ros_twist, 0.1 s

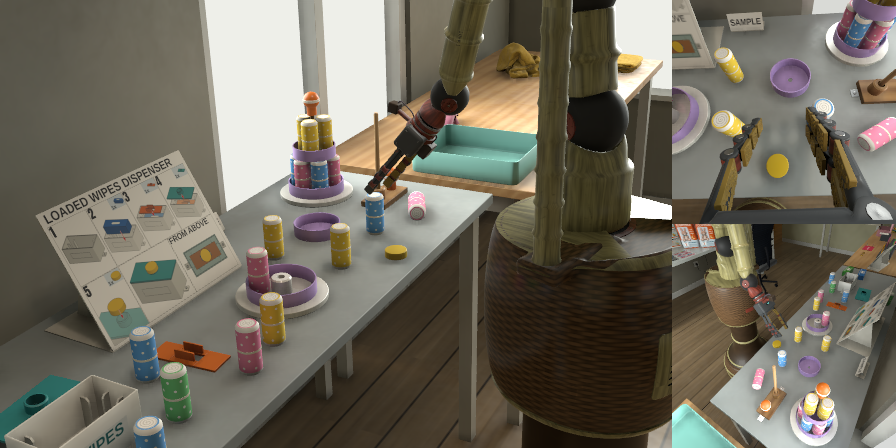R 595 -20 170, 59 21 -78, 33 -94 -1, 62. Camera -828 1301 901, 71 -59 -39, -65 -75 -5

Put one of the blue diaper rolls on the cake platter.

twist: {linear: {x: 0.054, y: -0.162, z: -0.029}, angular: {x: 0.01, y: 0.08, z: -0.16}}
gripper: {position: 0.062}
